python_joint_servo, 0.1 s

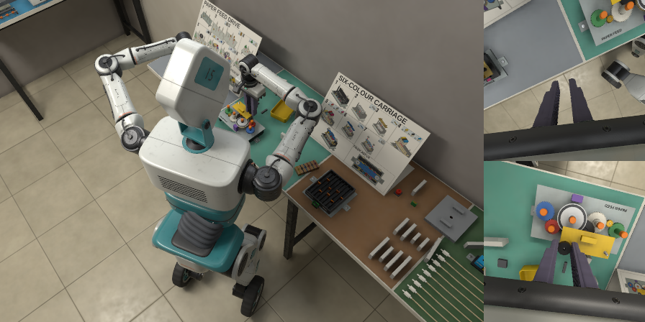R joints 93 10 -83 80 -89 98 -88, 479 -1 897, 0 0 -100, 38 93 0, 23. L joints 117 49 -108 98 107 -90 2, 470 260 937, 0 0 -100, -69 -72 0, 19. Torso joints 273. Base. Camera -543 -473 2150, 50 27 -82, 40 -92 -6
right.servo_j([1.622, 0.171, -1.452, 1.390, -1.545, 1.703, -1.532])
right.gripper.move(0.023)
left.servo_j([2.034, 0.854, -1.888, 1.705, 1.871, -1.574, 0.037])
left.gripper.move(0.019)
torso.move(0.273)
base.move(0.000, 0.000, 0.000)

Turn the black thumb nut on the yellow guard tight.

right.servo_j([1.625, 0.171, -1.457, 1.390, -1.542, 1.700, -1.051])
right.gripper.move(0.000)
